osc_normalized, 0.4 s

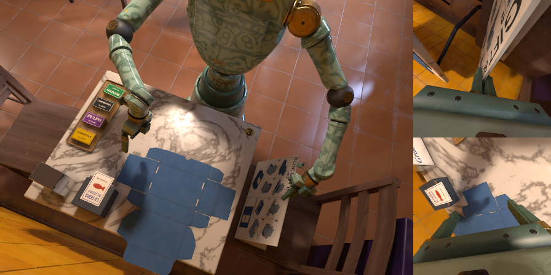R 619 -134 907, 32 -5 -95, -94 7 -32, 110. L 508 507 716, 60 -30 -74, -7 90 -43, 3. Base. Camera 893 204 1857, -39 -10 -92, -43 90 8

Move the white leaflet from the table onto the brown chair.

[0.001, 0.001, -0.025, 0.003, 0.001, -0.004, -1.00, -0.002, -0.009, 0.002, -0.011, -0.009, -0.001, 0.46, 0.000, 0.000, 0.000]
